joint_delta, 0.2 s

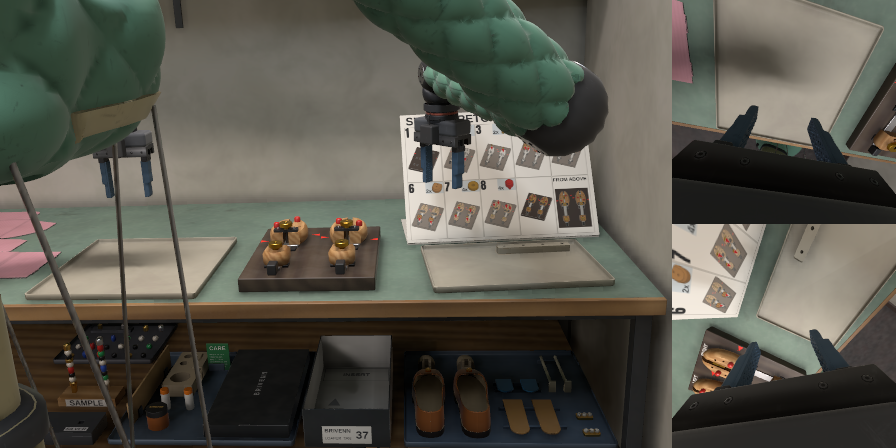R joints 43 36 -50 85 53 -93 64, 841 -274 173, 0 0 -100, -49 -87 0, 70. L joints 46 60 -72 114 62 -79 70, 626 326 173, 0 0 -100, 30 -95 0, 70. Torso joints 945. Base. Camera -509 -623 507, 88 38 -29, 38 -92 -5

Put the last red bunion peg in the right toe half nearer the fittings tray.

R490534517494514510463500 B500500500
